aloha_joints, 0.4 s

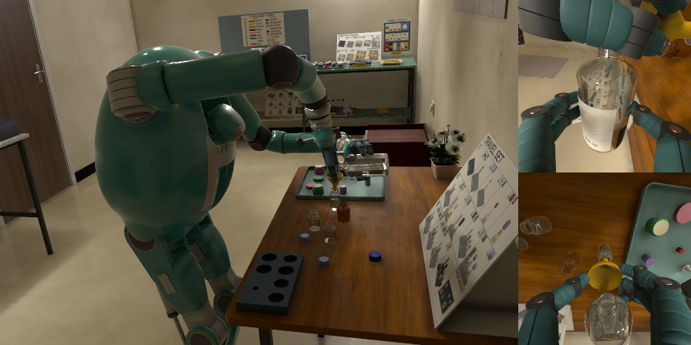R joints 111 11 -98 84 88 -62 -4, 409 149 119, 19 7 -98, -22 98 3, 41, tips 0 -29 145, 12 27 146, -12 30 147. L joints 18 32 -3 88 119 -56 -84, 499 175 138, 44 -90 -1, -2 0 -100, 58, tips 0 39 145, 12 -37 147, -12 -37 147. Torso joints 472. Base. Camera 627 -1092 587, -32 88 -34, 95 31 -8
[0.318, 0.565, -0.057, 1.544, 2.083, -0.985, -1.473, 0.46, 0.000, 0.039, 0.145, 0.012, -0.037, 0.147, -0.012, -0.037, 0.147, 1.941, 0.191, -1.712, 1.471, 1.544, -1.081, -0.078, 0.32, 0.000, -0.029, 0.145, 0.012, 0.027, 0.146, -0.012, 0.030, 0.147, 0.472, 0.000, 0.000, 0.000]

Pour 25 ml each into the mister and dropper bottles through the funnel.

[0.316, 0.560, -0.051, 1.548, 2.082, -0.988, -1.494, 0.35, 0.000, 0.010, 0.138, 0.012, -0.015, 0.142, -0.012, -0.013, 0.142, 1.941, 0.191, -1.712, 1.471, 1.544, -1.081, -0.077, 0.21, 0.000, -0.020, 0.143, 0.012, 0.021, 0.146, -0.012, 0.023, 0.146, 0.472, 0.000, 0.000, 0.000]
